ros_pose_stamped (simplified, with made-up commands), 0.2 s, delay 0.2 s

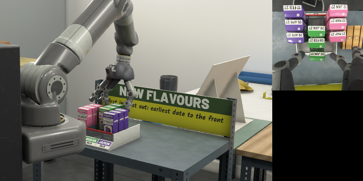R 574 332 133, -17 -2 -98, -24 97 2, 83, tips 0 -55 176, 30 113 167, 0 52 178, -30 113 167. Base. Camera -526 -1129 560, 62 76 -20, 78 -63 3
pose: {position: {x: 0.5737, y: 0.3319, z: 0.1330}, orientation: {x: 0.123, y: -0.989, z: 0.002, w: 0.087}}
gripper: {position: 0.0835}
thumb: {thumb_x: 0.0000, thumb_y: -0.0546, thumb_z: 0.1763}
index: {index_x: 0.0303, index_y: 0.1128, index_z: 0.1667}
middle: {middle_x: 0.0000, middle_y: 0.0522, middle_z: 0.1784}
ring: {ring_x: -0.0303, ring_y: 0.1129, ring_z: 0.1666}
base: {forward: 0.0000, left: 0.0000, turn_left: 0.000}

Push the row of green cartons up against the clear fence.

pose: {position: {x: 0.5653, y: 0.3290, z: 0.1668}, orientation: {x: -0.040, y: -0.997, z: 0.013, w: 0.067}}
gripper: {position: 0.1250}
thumb: {thumb_x: 0.0000, thumb_y: -0.0748, thumb_z: 0.1759}
index: {index_x: 0.0303, index_y: 0.1239, index_z: 0.1575}
middle: {middle_x: 0.0000, middle_y: 0.0732, middle_z: 0.1784}
ring: {ring_x: -0.0303, ring_y: 0.1238, ring_z: 0.1575}
base: {forward: -0.0001, left: 0.0000, turn_left: 0.000}
